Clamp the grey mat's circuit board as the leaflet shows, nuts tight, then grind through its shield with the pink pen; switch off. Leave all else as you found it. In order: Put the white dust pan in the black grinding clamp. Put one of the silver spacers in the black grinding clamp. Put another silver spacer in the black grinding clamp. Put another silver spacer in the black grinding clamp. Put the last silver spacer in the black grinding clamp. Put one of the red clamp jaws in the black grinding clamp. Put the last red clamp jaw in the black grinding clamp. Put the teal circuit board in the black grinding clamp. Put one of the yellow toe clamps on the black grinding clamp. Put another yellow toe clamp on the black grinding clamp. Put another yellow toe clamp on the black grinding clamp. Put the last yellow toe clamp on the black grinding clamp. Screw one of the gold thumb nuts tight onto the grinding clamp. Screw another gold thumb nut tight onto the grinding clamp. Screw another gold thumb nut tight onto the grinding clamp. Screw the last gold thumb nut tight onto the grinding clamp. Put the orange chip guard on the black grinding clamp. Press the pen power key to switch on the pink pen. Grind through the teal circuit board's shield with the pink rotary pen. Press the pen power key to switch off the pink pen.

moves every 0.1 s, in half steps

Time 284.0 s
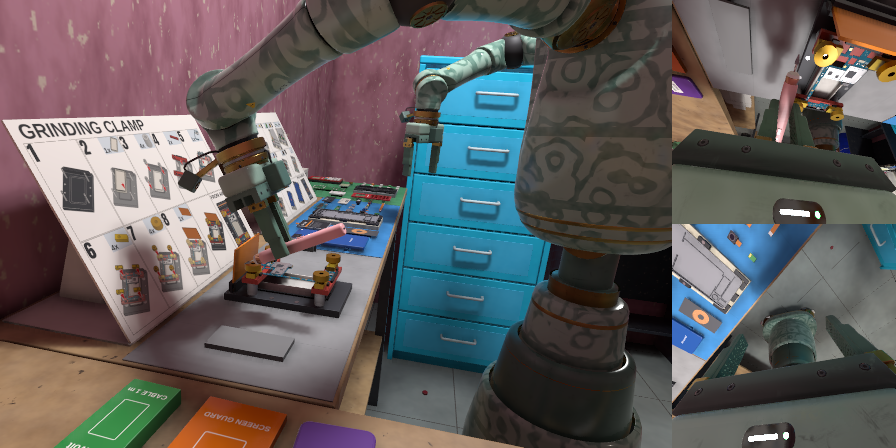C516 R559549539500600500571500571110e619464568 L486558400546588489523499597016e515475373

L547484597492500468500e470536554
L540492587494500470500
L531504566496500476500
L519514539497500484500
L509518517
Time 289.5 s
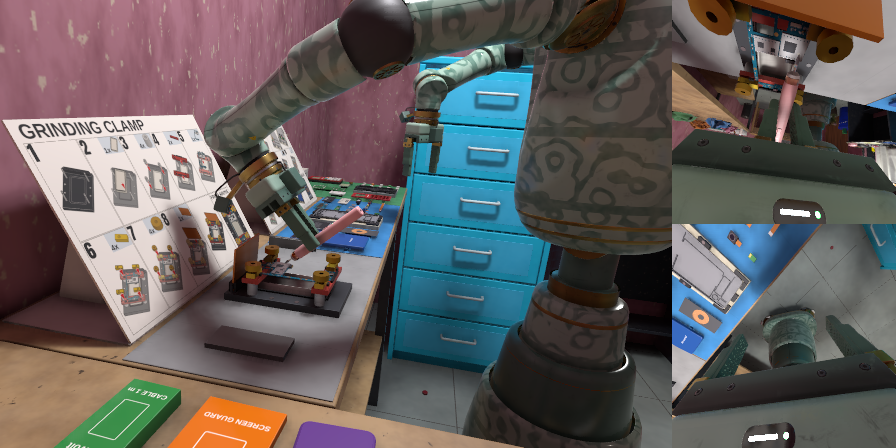C516 R559549539500600500571500571110e619464568 L495562419565575485523499597017e509487388

hold
hold
hold
hold
hold
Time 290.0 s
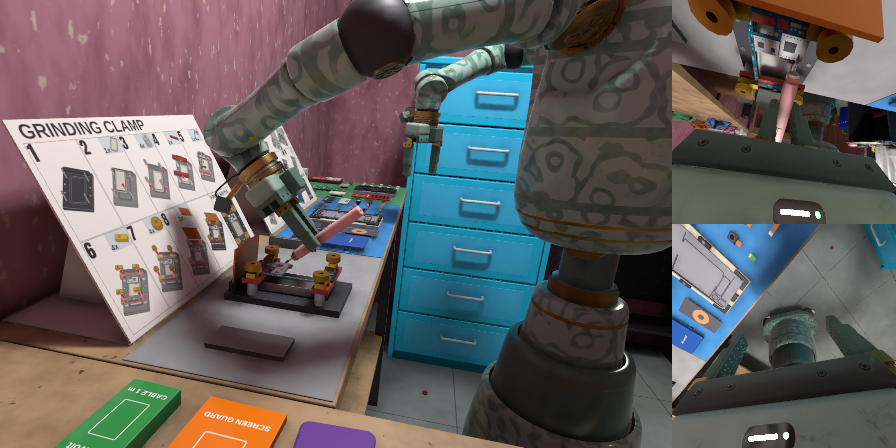C516 R559549539500600500571500571110e619464568 L495562419565575485523499597017e509487388

hold
L502500500
hold
hold
hold
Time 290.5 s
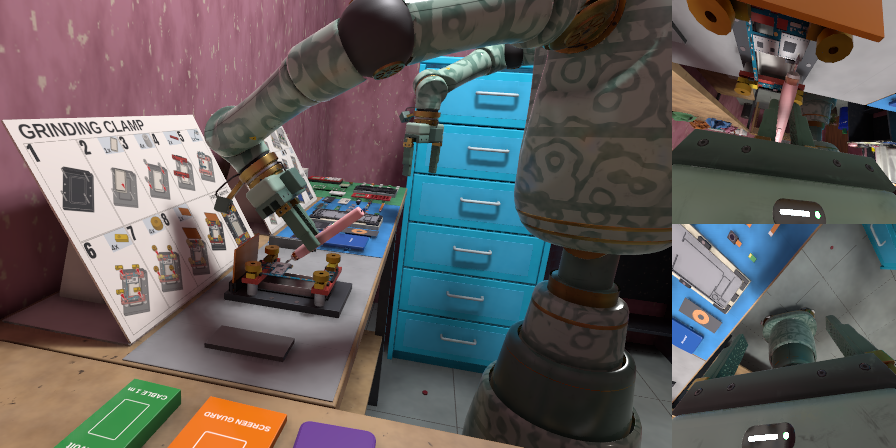C516 R559549539500600500571500571110e619464568 L495562419565575485523499597017e509487388

hold
hold
hold
hold
hold
